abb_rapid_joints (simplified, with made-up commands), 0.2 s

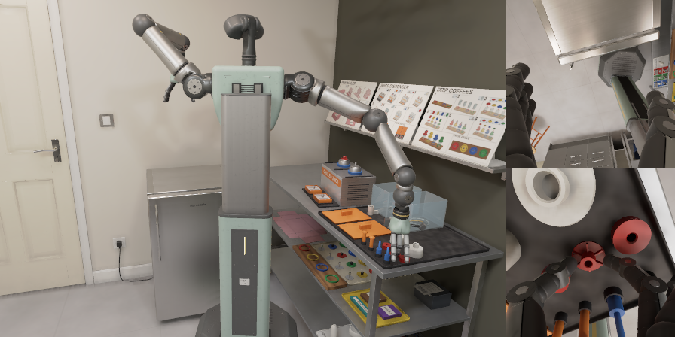R joints -40 66 -98 57 48 4 -70, -237 -620 26, 1 1 -100, -98 18 -1, 30, tips 0 -25 145, 23 102 129, 0 22 147, -23 99 133. L joints 0 137 9 120 -69 43 -137, 391 399 565, 0 0 -100, 0 -100 0, 126, tips 0 76 145, 23 -74 147, 0 -74 147, -23 -74 147. Torso joints 936. Base. Camera -1553 -96 728, 96 4 -27, 5 -100 1
T_ROB_R: MoveAbsJ [-40.2,65.9,-98.1,56.8,48.1,4.1,-70.4], v10, fine, tool0;
T_ROB_R: g_MoveTo 29.6;
T_ROB_R: Set_thumb [0.0,-24.9,144.8];
T_ROB_R: Set_index [23.0,102.2,129.0];
T_ROB_R: Set_middle [0.0,22.4,146.8];
T_ROB_R: Set_ring [-23.0,98.6,132.7];
T_ROB_L: MoveAbsJ [0.3,136.6,9.4,120.4,-68.5,43.4,-137.0], v10, fine, tool0;
T_ROB_L: g_MoveTo 126.1;
T_ROB_L: Set_thumb [0.0,75.7,144.9];
T_ROB_L: Set_index [23.0,-74.1,146.5];
T_ROB_L: Set_middle [0.0,-74.1,146.5];
T_ROB_L: Set_ring [-23.0,-74.1,146.5];
Set_torso [936.2];
Set_base [0.0,0.0,0.0];

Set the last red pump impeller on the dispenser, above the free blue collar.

T_ROB_R: MoveAbsJ [-40.2,65.8,-98.0,56.6,48.0,4.1,-70.3], v10, fine, tool0;
T_ROB_R: g_MoveTo 28.1;
T_ROB_R: Set_thumb [0.0,-23.8,144.8];
T_ROB_R: Set_index [23.0,102.2,128.9];
T_ROB_R: Set_middle [0.0,20.4,146.8];
T_ROB_R: Set_ring [-23.0,102.8,128.6];
Set_base [-0.1,0.0,0.0];
